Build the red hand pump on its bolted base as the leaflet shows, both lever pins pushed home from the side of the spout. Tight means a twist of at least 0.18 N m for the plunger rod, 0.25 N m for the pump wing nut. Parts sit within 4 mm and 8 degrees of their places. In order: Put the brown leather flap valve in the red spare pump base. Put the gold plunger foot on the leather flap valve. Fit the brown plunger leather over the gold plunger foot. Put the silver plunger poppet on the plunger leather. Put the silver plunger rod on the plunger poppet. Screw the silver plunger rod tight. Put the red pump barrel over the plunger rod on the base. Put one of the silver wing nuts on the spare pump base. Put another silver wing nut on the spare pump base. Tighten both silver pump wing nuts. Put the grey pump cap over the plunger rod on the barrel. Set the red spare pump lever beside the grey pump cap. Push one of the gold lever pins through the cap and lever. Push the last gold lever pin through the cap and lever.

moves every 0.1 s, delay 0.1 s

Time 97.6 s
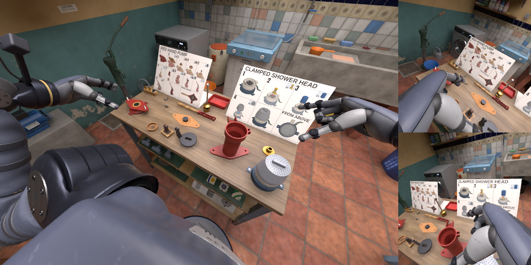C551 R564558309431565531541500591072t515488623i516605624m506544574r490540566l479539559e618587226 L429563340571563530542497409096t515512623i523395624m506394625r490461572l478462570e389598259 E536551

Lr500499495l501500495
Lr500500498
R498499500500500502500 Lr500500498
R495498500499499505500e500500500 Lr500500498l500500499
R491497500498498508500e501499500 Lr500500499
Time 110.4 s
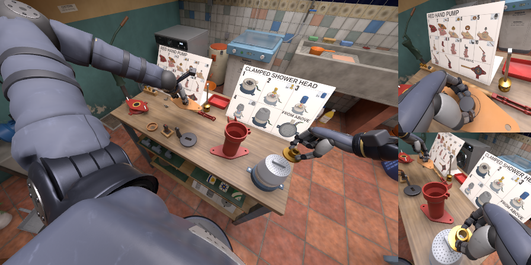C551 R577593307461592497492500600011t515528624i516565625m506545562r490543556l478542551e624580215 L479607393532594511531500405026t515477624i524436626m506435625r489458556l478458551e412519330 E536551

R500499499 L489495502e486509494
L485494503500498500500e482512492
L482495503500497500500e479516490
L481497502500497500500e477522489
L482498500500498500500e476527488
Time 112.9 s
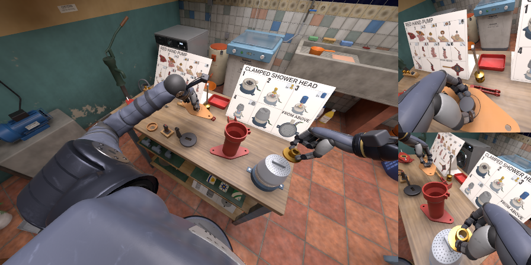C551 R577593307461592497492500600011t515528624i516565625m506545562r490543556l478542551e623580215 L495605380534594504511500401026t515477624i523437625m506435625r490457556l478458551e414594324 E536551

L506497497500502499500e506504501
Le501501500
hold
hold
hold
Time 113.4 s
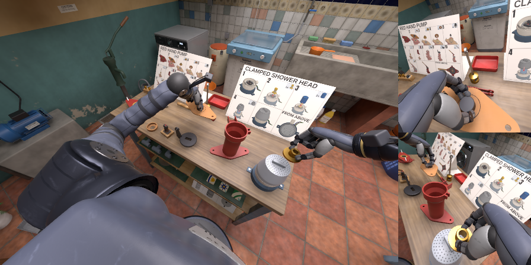C551 R577593307461592497492500600011t515528624i516565625m506545562r490543556l478542551e624580215 L499603378534594502508500400026t515477624i523437625m506435625r490457556l478458551e417595325 E536551

R500495500e501494499 L500495500e500496500
R500487500e501486499 L500488500e501488500
R500479499e501480499 L500480499e500481500
R500476499e500478500 L499475499e501478501
R500475499e500477501 L499475499e501477501
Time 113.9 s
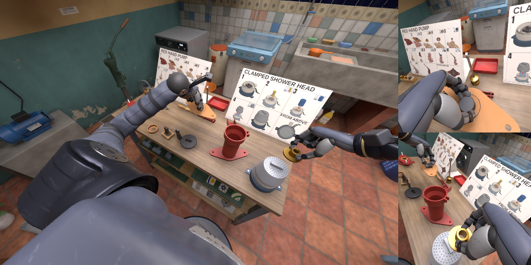C551 R578592307461592497492500600011t515528624i516565625m506545562r490543556l478542551e624579215 L499603378534594502508500400026t515477624i523437625m506435625r490457556l478458551e417595325 E536551

R500479500e500479500 L500479500e500478500
R499487500e500485499 L500487500e499484499
hold
hold
hold
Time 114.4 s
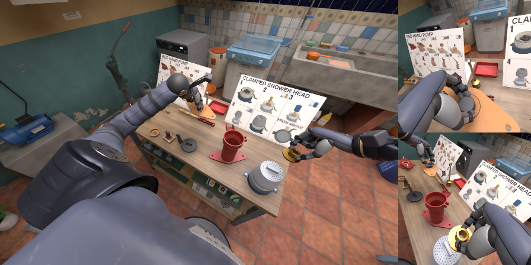C551 R577593307461592497492500600011t515528624i516565625m506545562r490543556l478542551e624579215 L499604378534594502508500400026t515477624i523437625m506435625r490457556l478458551e417595325 E536551

hold
hold
B500500501
B500500505
B500500512
R500499500 B500500520
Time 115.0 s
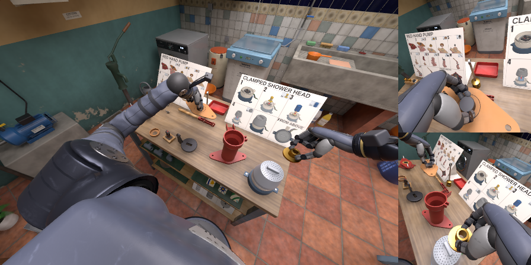C551 R577593307461592497492500600011t515528624i516565625m506545562r490543556l478542551e624579215 L499603378534594502508500400026t515477624i523437625m506435625r490457556l478458551e417595325 E536551

B500500527
L498500500 B500500533
R499499500 B500500539
R499499500 B500500546
L499499499 B500500551
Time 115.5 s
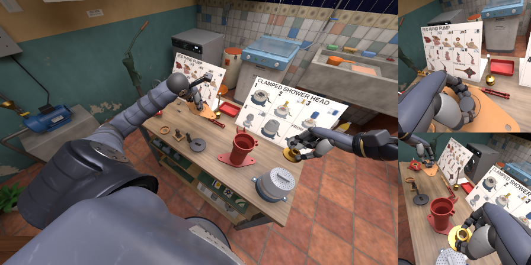C551 R577593307461592497492500600011t515528624i516565625m506545562r490543556l478542551e624579218 L498604378534594502508500400026t515477624i523437625m506435625r490457556l478458551e414595324 E536551

B500500556
R499499500 B500500561
L499499500 B500500567
B500500571
B500500574
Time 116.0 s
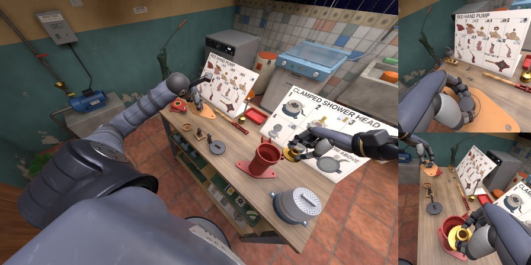C551 R577593308461592497492500600011t515528624i516565625m506545562r490543556l478542551e624579215 L498604378534594502508500400026t515477624i523437625m506435625r490457556l478458551e416595325 E536551

B500500577
L499499499 B500500580
B500500583
R499499500 B500500584
B500500586
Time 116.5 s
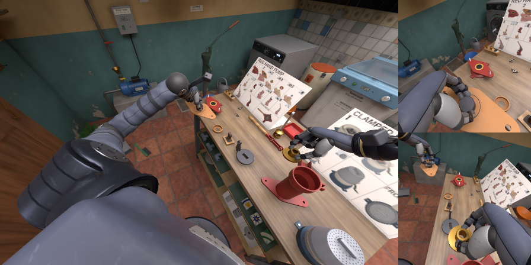C551 R577593308461592497492500600011t515528624i516565625m506545562r490543556l478542551e624579215 L498603378534594502508500400026t515477624i523437625m506435625r490457556l478458551e416595325 E536551

B500500586
B500500586
B500500585
B500500585
B500500583
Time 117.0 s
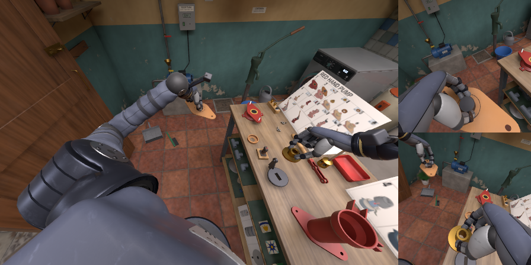C551 R577593308461592497492500600011t515528624i516565625m506545562r490543556l478542551e624579220 L498603378535594502508500400026t515477624i523437625m506435625r490457556l478458551e413595322 E536551

Lt501479494i499510497m499511495 B500500581
B500500578
B500500575
B500500570
B500500566
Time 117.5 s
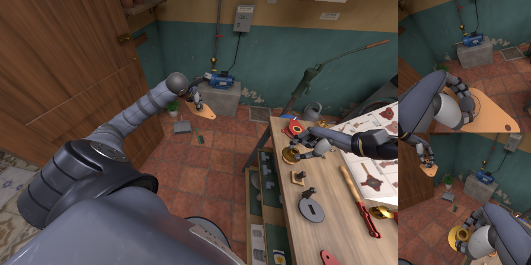C551 R577593308461592497492500600011t515528624i516565625m506545562r490543556l478542551e624579219 L498603378535594502508500400026t515477624i524437625m506435625r490457556l478458551e414595323 E536551

B500500562
B500500557
R501499499 B500500551
L501499499 B500500545
R501499498 B500500539
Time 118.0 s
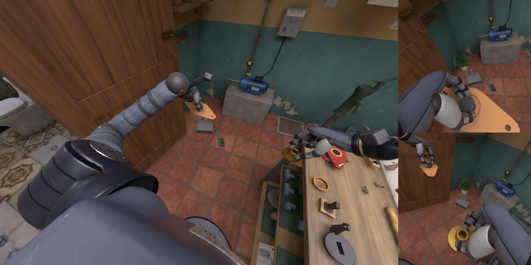C551 R577593308461592497492500600011t515528624i516565625m506545562r490543556l478542551e624579217 L498603378535594502508500400026t515477624i524437625m506435625r490457556l478458551e415595324 E536551

B500500533
B500500526
B500500519
L501499500 B500500512
R501499499 B500500506
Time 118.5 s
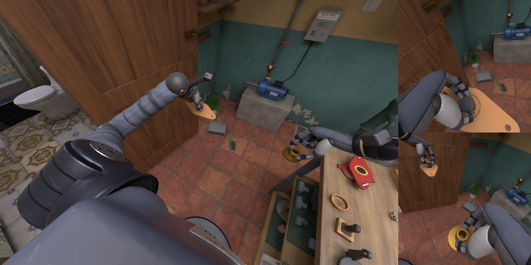C551 R577593307461592497492500600011t515528624i516565625m506545562r490543556l478542551e624579215 L498603378535594502508500400026t515477624i524437625m506435625r490457556l478458551e416595325 E536551

B503500502
L501499499 B510500500
L501500500 B519500499
L502501502500500501500 B527500499
B534500500
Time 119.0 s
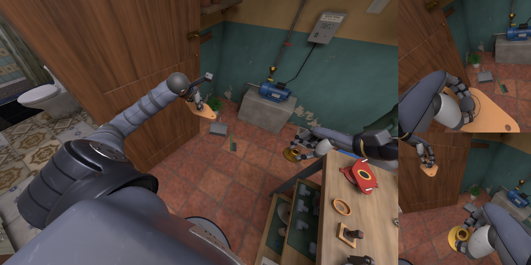C550 R578592308461592497492500600011t515528624i516565625m506545562r490543556l478542551e625579217 L499603379535594503508500400026t515477624i524437625m506435625r490457556l478458551e419595328 E536551

B542500500
B549500500
B555500501
R501500501 B560500501
Rt503521493i503479492 B564500501
